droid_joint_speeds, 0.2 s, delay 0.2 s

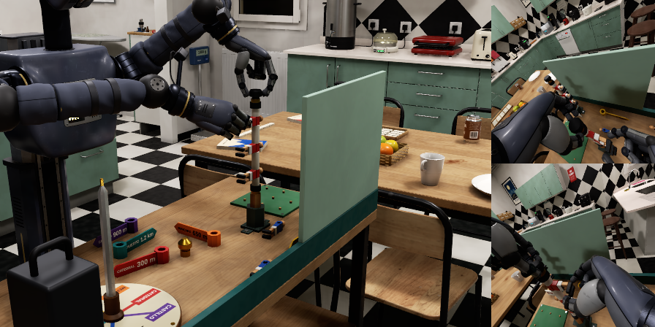R joints 97 31 -92 100 -119 31 -71, 591 79 285, -2 85 -53, 100 2 0, 16, tips 15 25 124, 15 68 125, 6 44 74, -10 40 66, -21 39 60. L joints 131 24 -112 89 89 -92 108, 593 142 351, 11 -10 -99, -66 -75 0, 31, tips 15 -24 124, 24 -70 125, 6 -69 125, -10 -40 66, -21 -39 59. Torso joints 658. Base. Camera 1373 -966 600, -56 77 -30, 81 59 0

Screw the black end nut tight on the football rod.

[0.01, -0.01, 0.01, 0.01, -0.03, 0.03, 0.03, 0.83, 0.000, 0.000, 0.000, 0.000, 0.000, 0.000, 0.000, 0.000, 0.000, 0.000, 0.000, 0.000, 0.000, 0.000, 0.000, -0.02, -0.21, -0.11, -0.32, 0.22, -0.27, 0.40, 0.83, 0.002, -0.044, -0.012, -0.005, 0.013, -0.005, -0.005, 0.023, -0.010, 0.000, 0.001, -0.006, 0.000, 0.000, 0.000, -0.001, 0.000, 0.000, 0.00]
